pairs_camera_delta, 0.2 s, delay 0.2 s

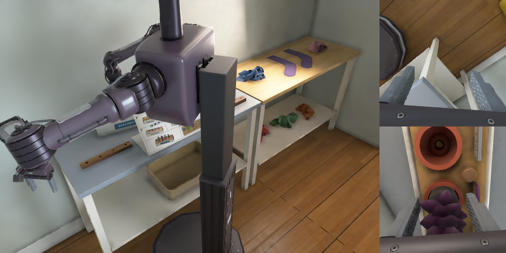R -385 -106 1649, 4 80 59, 40 53 -75, 62. L -554 234 1119, 4 80 60, -99 -4 12, 75. Base. Camera 985, -4 -80 -59

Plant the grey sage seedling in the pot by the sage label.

R: position x=+0 y=-7 z=-5 | L: position x=+0 y=+0 z=+0 rotation rx=+0.0 ry=+0.0 rz=+0.0 | base forward=+0 left=+0 turn_left=+0.0
